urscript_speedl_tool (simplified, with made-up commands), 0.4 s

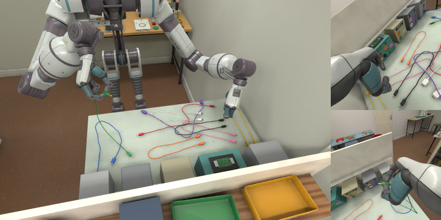R -220 563 549, 57 80 -20, -51 15 -85, 0, tips 25 43 133, 29 69 136, 9 56 77. L 356 783 657, -1 100 1, 23 -1 97, 12, tips 24 -35 133, 26 -81 135, 9 -54 93. Base. Camera 943, 3 76 65, 100 -4 0

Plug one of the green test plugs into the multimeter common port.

right: speedl(in_tool([0.117, -0.028, -0.202, 0.15, -0.01, 0.00]), a=5)
right: rq_move(255)
right: set_thumb([0.003, 0.019, -0.014])
right: set_index([0.004, -0.017, -0.013])
right: set_middle([0.000, 0.000, 0.000])
left: speedl(in_tool([-0.001, 0.001, 0.001, 0.00, 0.00, 0.00]), a=5)
left: rq_move(229)
left: set_thumb([0.000, 0.000, 0.000])
left: set_index([0.000, 0.000, 0.000])
left: set_middle([0.000, 0.000, 0.000])
set_base([0.000, 0.000, 0.000])
